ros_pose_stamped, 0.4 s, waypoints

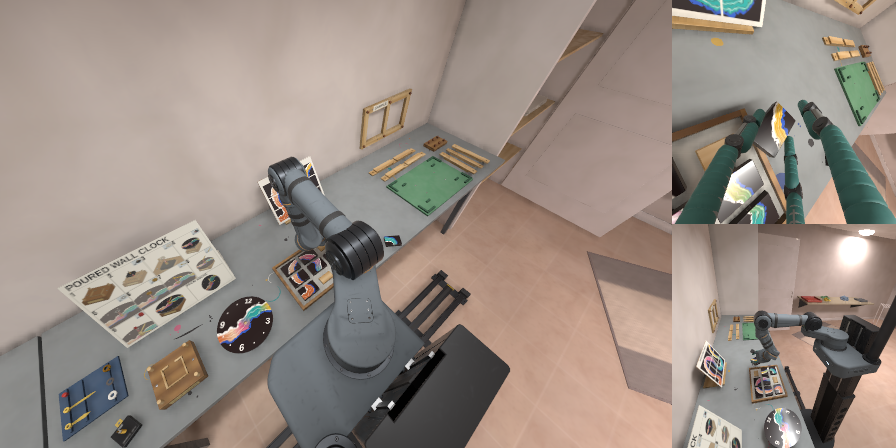R 497 -318 100, 31 -70 -65, 27 -59 76, 60. Base. Head -41 52. Camera -3 119 951, 47 -41 -78, -65 -76 0
pose: {position: {x: 0.4972, y: -0.3176, z: 0.0996}, orientation: {x: 0.886, y: 0.192, z: 0.084, w: 0.413}}
gripper: {position: 0.0602}
base: {forward: 0.0000, left: 0.0000, turn_left: 0.000}
head: {pan: -0.714, tilt: 0.901}

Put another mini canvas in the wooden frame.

pose: {position: {x: 0.4987, y: -0.2669, z: 0.0870}, orientation: {x: 0.904, y: 0.050, z: 0.020, w: 0.425}}
gripper: {position: 0.0571}
base: {forward: 0.0000, left: -0.0001, turn_left: 0.000}
head: {pan: -0.711, tilt: 0.901}
